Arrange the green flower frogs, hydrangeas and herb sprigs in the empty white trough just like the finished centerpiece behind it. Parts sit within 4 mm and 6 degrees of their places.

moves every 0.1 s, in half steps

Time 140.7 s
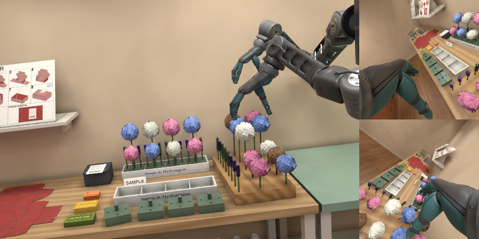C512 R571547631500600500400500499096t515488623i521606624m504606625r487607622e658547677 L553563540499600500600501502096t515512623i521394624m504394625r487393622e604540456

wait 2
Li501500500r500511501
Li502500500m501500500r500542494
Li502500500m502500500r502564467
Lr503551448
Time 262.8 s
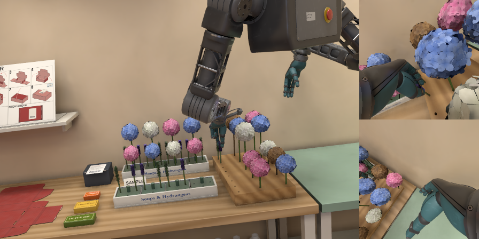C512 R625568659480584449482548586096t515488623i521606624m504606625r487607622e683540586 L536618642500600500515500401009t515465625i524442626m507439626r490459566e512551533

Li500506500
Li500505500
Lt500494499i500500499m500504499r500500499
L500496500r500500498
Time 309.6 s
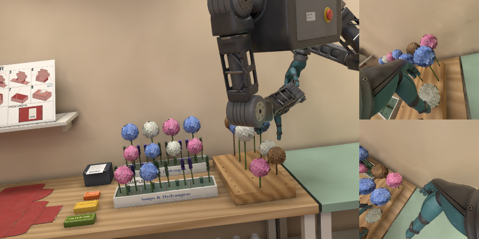C512 R625568659480584449482548586096t515488623i521606624m504606625r487607622e683540586 L585606618491599511562514423084t515503624i523404626m507404625r490460566e546557521

L490548498e464498529
L487558502e467496532
L493556505e486496522
L497552505e499498514
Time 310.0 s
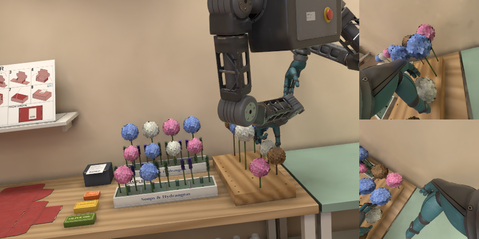C512 R625568659480584449482548586096t515488623i521606624m504606625r487607622e683539586 L583616618491599511561515422084t515503624i523404626m507404625r490460566e540557527

L497544505
L497526504
hold
hold
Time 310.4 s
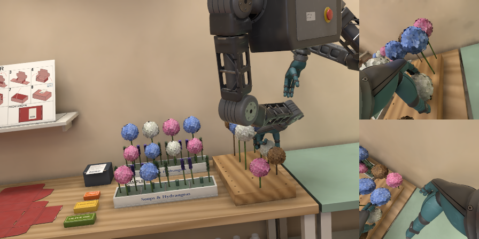C512 R625568659480584449482548586096t515488623i521606624m504606625r487607622e683539586 L582622619491599511561514422084t515503624i523404626m507404625r490460566e541557528

Lt500495500i500503500m500505500
hold
Lt500495500i500503500m500505500
Lt500496500i500503500m500505500
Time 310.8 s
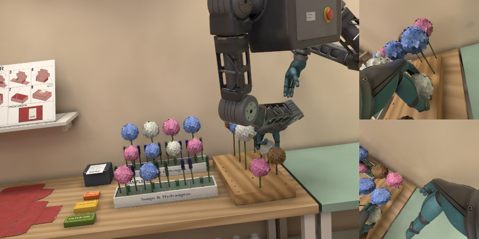C512 R625568659480584449482548586096t515488623i521606624m504606625r487607622e683539586 L582622619491599511561514422075t515498624i523407626m507409625r490460566e541557528

Lt500496500i500503500m500505500
Lt500496500i500503500m500505500
Lt500501500i500503500m500505500
Lt500501500i500503500m500505500
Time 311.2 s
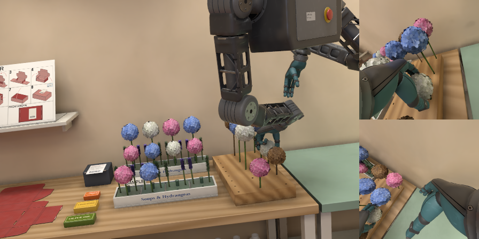C512 R625568659480584449482548586096t515488623i521606624m504606625r487607622e683539586 L582622619491599511561514422068t515495624i523411626m507414626r490460566e541557528

Li500503500m500499500
Li500503500m500499500
Li500503500
Li500503500
Lt500498500i500499500m500501500
Lt500495501i500501500m500503500r500500498
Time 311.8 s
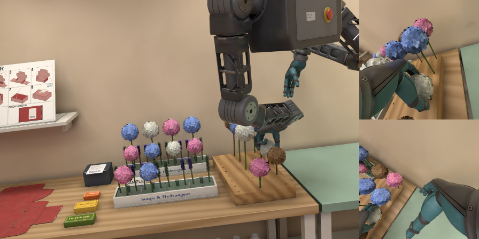C512 R625568659480584449482548586096t515488623i521606624m504606625r487607622e683539586 L582622619491599511561514422068t515496624i523414626m507414626r490460566e541557528

L500498500r500500497
L500480500t500496500
L500458500r500500497
L500446500r500499498
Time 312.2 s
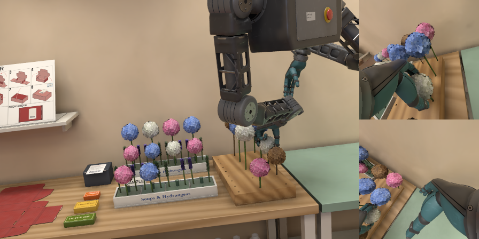C512 R625568659480584449482548586096t515488623i521606624m504606625r487607622e683539586 L582616619491599511561514422066t515495625i523414626m507415626r490460562e540557527

L500444498i500502500r500499498
L504452493t500496500i500503500m500503499
L507462487
L511470478e496502491
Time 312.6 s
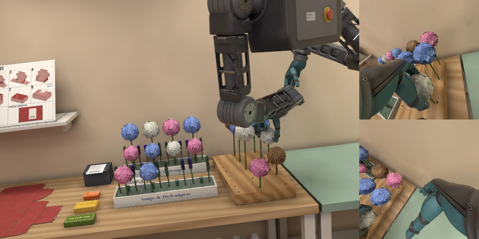C512 R625568659480584449482548586096t515488623i521606624m504606625r487607622e683540586 L583607617491599511561514422065t515495624i523415626m507416625r490459561e540557525

L514476472
L510488480
hold
hold
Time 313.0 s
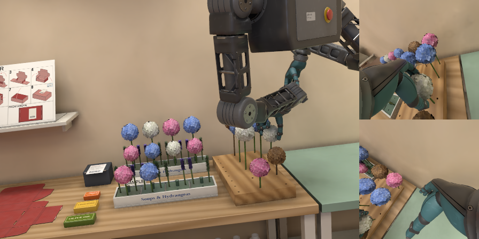C512 R625568659480584449482548586096t515488623i521606624m504606625r487607622e683540586 L585605613491599511561515422064t515494624i523415626m507416625r490459561e539557523

hold
L495472497500502500500
L487446491500506498500
L475436481500510498500
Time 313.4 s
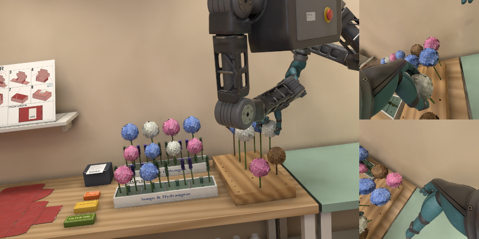C512 R625568659480584449482548586096t515488623i521606624m504606625r487607622e683540586 L583597612492599512559514421064t515494624i523415626m507416625r490459561e537558522

L465440473500510498500e450500476
L454442466500510498500e440496472
L448448463500510498500e438494465
L441458460500510500500e433490458
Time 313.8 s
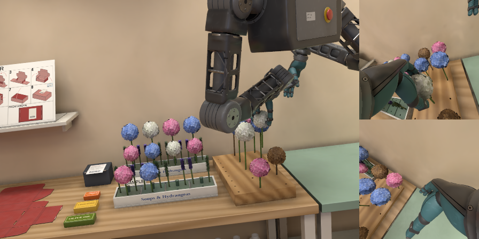C512 R625568659480584449482548586096t515488623i521606624m504606625r487607622e683540586 L573585604495599513553514416063t515494624i523415626m507416625r490459561e525557516

L434468461500510500500
L428478461500512498500
L422488462500512498500
L415498465502512498500e412456442
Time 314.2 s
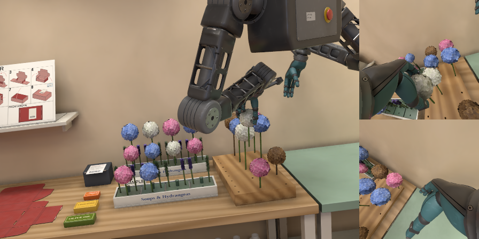C512 R625568659480584449482548586096t515488623i521606624m504606625r487607622e683540586 L560581597497599513547513413063t515494624i523416626m507416625r490459561e509552504

L411506468502512498500e408444441
L403514473500512498500e410434437
L401522474500512498500t500496500i500502500m500502500e418424439
L398528480500512498500
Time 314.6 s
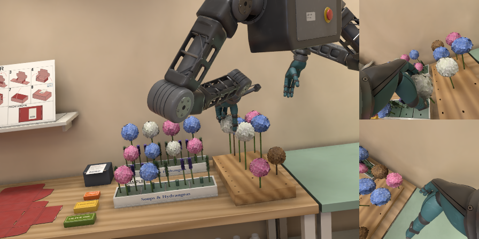C512 R625568659480584449482548586096t515488623i521606624m504606625r487607622e683540586 L537585590499599515537514408063t515493624i523416626m507416625r490459561e490538491

L397532484500512498500
L396534488500514498500t500496500i500502500m500503500
L398536490500514498500
L397536494501512496500
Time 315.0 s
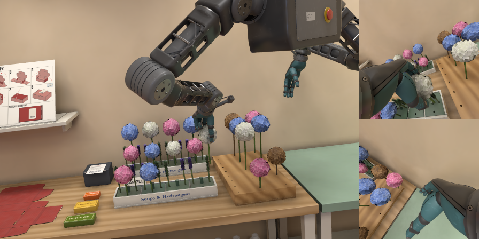C512 R625568659480584449482548586096t515488623i521606624m504606625r487607622e683540586 L518591588502599514529513405062t515493624i523416626m507417625r490459561e479522482

L399538496503512496500
L396538498502514498500
L398538500500514498500
L408534502500512498500
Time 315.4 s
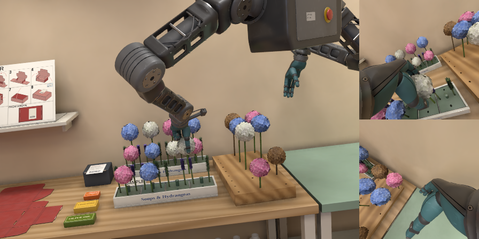C512 R625568659480584449482548586096t515488623i521606624m504606625r487607622e683540586 L493600588506599515519513403061t515493624i523416626m507417625r490459561e474513479

L422530503500510498500
L449532500e486490520
L471530500500502500500e493502517
L490520500500502500500
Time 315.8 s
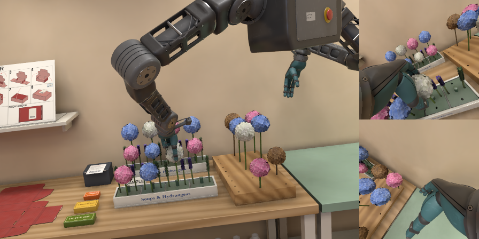C512 R625568659481584449482548586096t515488623i521606624m504606625r487607622e683540586 L483607588507599515515513402061t515493624i523416626m507417625r490459561e471511483

hold
hold
hold
hold
L502508490
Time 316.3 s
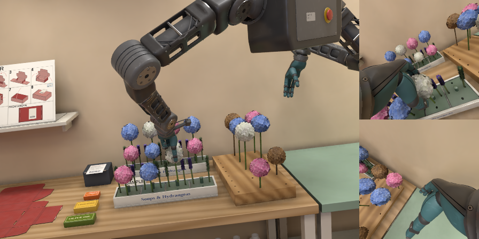C512 R625568659480584449482548586096t515488623i521606624m504606625r487607622e683540586 L483607588507599515515514402061t515493624i523417626m507417625r490459561e471511483

L501514484
L498520487
L494520501t500495500i500503500
L496522507
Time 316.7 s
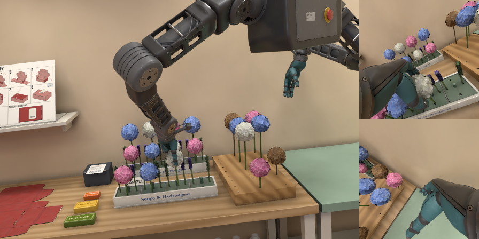C512 R625568659480584449482548586096t515488623i521606624m504606625r487607622e683540586 L483611586507599515515513402061t515493624i523417626m507417625r490459561e472513483

L496520507
L497518504
L497516504
L500510502
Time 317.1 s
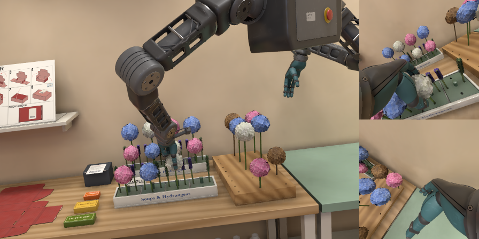C512 R625568659480584449482548586096t515488623i521606624m504606625r487607622e683540586 L482615587507599515515513402060t515492624i523417626m507417625r490459561e473516485

L500504500
hold
hold
L498482502
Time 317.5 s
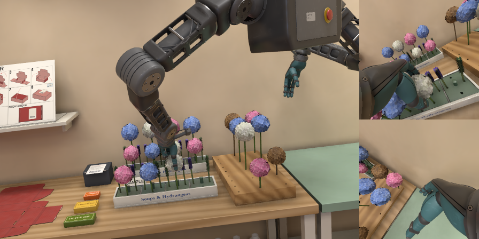C512 R625568659480584449482548586096t515488623i521606624m504606625r487607622e683540586 L482615587507599514515513402060t515492624i523417626m507418625r490459561e473516485

L500466502
L499462504
L501468504
L499480504
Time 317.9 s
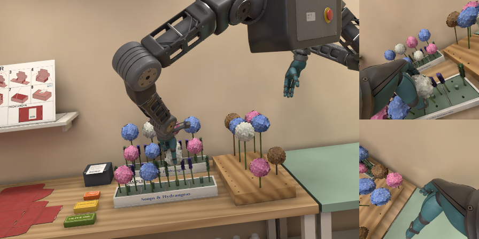C512 R625568659480584449482548586096t515488623i521606624m504606625r487607622e683540586 L482608588507599515515513402060t515492624i523417626m507418625r490459561e471512484

hold
hold
hold
L504506491
